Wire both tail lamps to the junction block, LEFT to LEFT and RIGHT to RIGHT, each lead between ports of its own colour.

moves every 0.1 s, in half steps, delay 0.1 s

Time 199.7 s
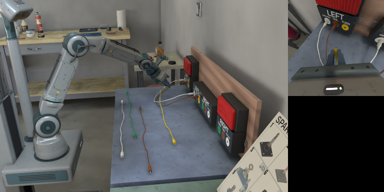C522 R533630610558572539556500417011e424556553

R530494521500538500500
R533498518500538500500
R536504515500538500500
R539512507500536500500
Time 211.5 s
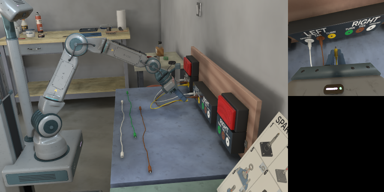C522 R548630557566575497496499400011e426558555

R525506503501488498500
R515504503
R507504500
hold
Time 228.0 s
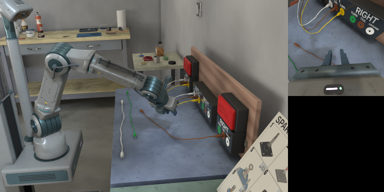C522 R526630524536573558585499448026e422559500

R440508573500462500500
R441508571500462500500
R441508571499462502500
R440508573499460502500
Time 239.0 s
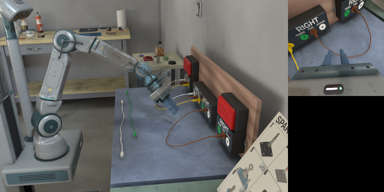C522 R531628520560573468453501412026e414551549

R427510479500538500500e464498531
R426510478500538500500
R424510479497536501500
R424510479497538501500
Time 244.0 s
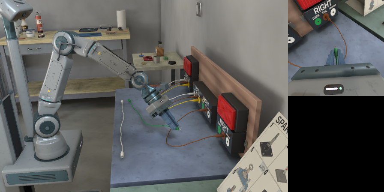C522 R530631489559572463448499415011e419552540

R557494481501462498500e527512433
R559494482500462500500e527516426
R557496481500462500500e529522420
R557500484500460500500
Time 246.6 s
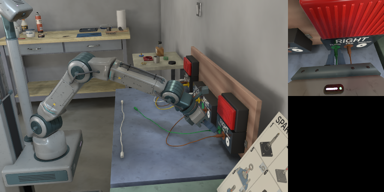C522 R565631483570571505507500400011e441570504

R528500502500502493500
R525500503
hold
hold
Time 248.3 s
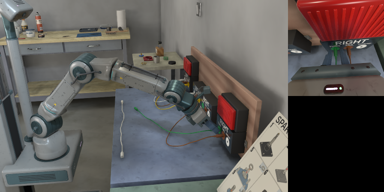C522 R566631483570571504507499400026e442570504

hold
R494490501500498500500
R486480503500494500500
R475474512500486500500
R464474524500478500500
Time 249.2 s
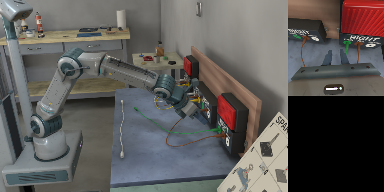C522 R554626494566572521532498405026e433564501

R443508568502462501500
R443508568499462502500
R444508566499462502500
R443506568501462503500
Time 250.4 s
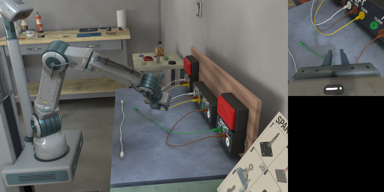C522 R517631538528574562592499460026e419557501

R441508564499462502500
R441508564499462502500
R442508562500464500500
R442508559500464500500
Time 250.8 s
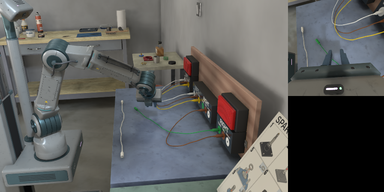C522 R504633552509574566599500487026e418556503

R441506561497462501500
R442506559497462501500
R449506552500464500500
R459506542500464500500
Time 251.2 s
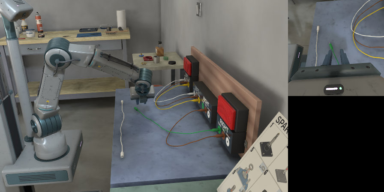C522 R492634565490575565599500515026e419555506

R476504527500464500500
R490500515500468500500
R499500504499476502500
R502500501500484500500
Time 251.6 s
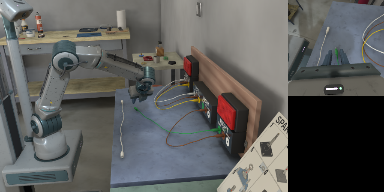C522 R487635570475575561592500539026e425558506

R500500500502492501500
hold
R500500500
hold
R500502500
R498508503
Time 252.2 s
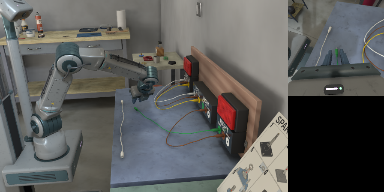C522 R487635570471575559590500544026e428560505

R497518505
R496532509
R495538511
R495536511
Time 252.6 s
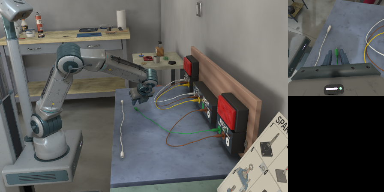C522 R487639571471575560590500544026e429561505

R495528507
R499520502
R500512500
hold
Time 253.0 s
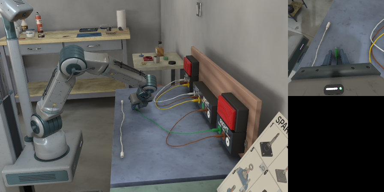C522 R486645573471575560590500544026e432563504

hold
R500500500498500499474
hold
R500500500500500500500
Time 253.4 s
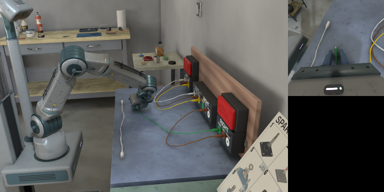C522 R486646573471575559590500544011e432563504

hold
hold
hold
R505488496500506500500
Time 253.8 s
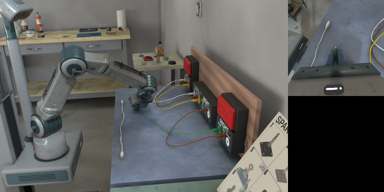C522 R486646573471575559590500544011e432563504

R513476495500512500500
R523460492500522500500
R532450488500532500500
R537454485500536500500
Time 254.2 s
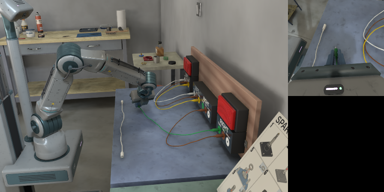C522 R490640571479575562595500532011e429561505

R544468482500538500500
R548482480500538500500
R546490479500538500500
R549494478501540498500
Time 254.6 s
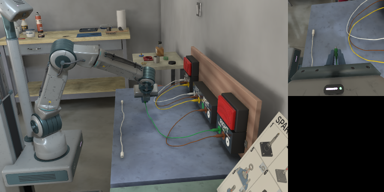C522 R499633567497575566600500505011e423557507

R548496477501540498500
R546496479500538500500
R548496477500538500500
R548494477500538500500
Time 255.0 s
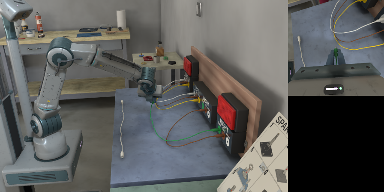C522 R510632562516575564597500475011e420556508

R549494475500540500500
R549496475498540499500
R547496474498538499500
R547494474500538500500
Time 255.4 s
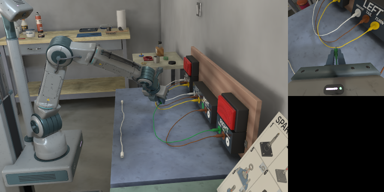C522 R520631557534575556585500448011e419554511

R547494474500538500500
R544496475500538500500
R544496475500540500500
R545494473498540499500
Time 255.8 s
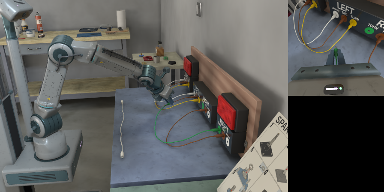C522 R530630551549575545567501426011e420554514

R545494473498538499500
R544494472500538500500
R544496472500540500500
R544500475498540499500
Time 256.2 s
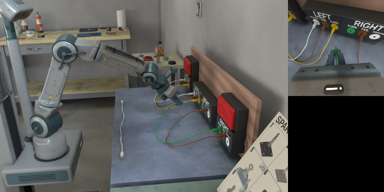C522 R540629545560575528543500410011e422554520

R545506480500540500500
R544512486500536500500
R542516492500532500500
R534512497500524500500
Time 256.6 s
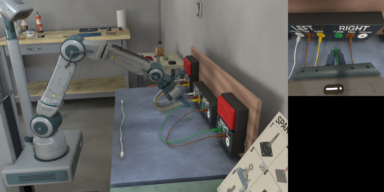C522 R550631541565575511516500401011e428556529

R524508500498514499500
R513502499498506499500
R507502500500502500500
hold
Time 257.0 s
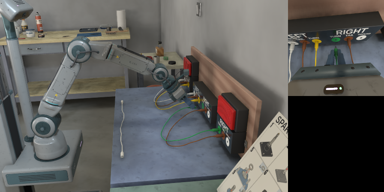C522 R554632541566575504507499400011e433558535

hold
hold
R506498499
R511496498
R516494499
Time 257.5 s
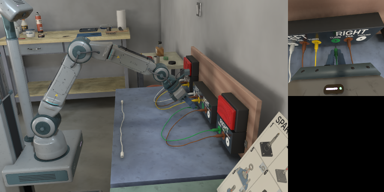C522 R556632541566575504507500400011e433559535

R518494498
R518496498
R517498500
R516498501501500498500
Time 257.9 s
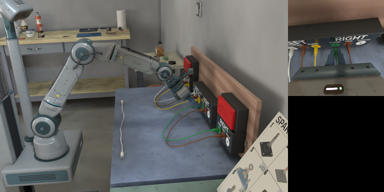C522 R559631541566575504507500400011e436560534

R518500503
R520500502501500496500
R526500501
R527500499500500493500
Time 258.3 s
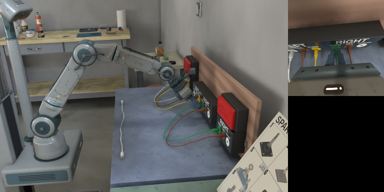C522 R561631541566575505507500400011e438562534

R529500501
R524500500
hold
hold
R513500499499500497500
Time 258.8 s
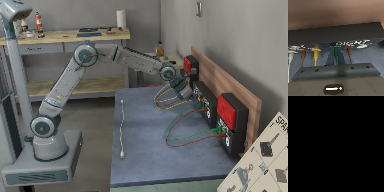C522 R562631541566575505507500400011e440563534

R504500498500500500500
R499500497
R497500498
hold
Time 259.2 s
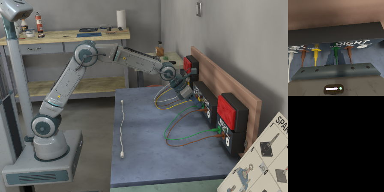C522 R562631541566575505507500400011e439562534

hold
R498500499500500500515
R501500498
hold
hold
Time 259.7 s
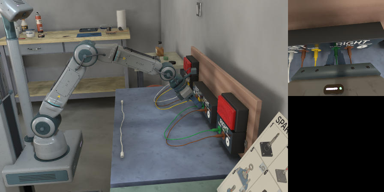C522 R562631541566575505507500400011e439562534

hold
hold
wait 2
R494492498500502500500
R486482495500506500500
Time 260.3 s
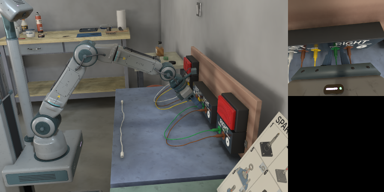C522 R562631541566575505507500400026e439562534

R469474486500514500500
R453474472500522500500
R437484454498530499500
R427498440498534499500
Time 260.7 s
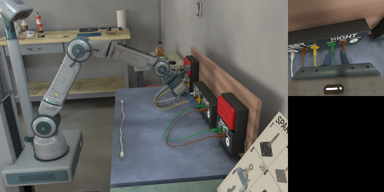C522 R554626536567575497495500400026e432558537

R422506434499536497500
R420510430501538498500
R418510429500540500500
R418508429498540499500
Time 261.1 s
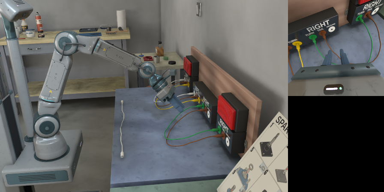C522 R537627522564574479468501405026e419552541

R417508430498538499500
R417510430497538501500
R418510429497538501500
R417510430498540499500
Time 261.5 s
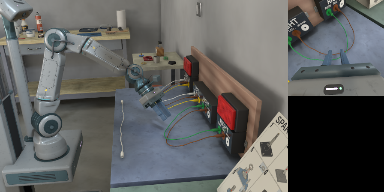C522 R519629507556573461442500418026e409549543

R417508430498540499500
R416508432497538501500
R416510432497538501500
R414510431498538499500
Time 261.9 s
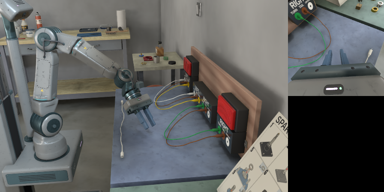C522 R501631492543572446422500438026e400546539

R415508433498538499500
R416508435498540499500
R425508440497540501500
R438506452499538502500
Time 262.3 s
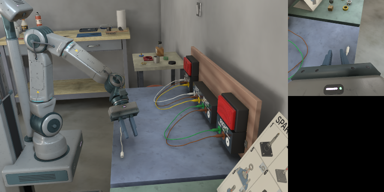C522 R482633477526571434407501463026e394545531

R460504470500536500500
R481502485500534500500e544506552
R496500495499526502500e546508556
R502498501499516502500
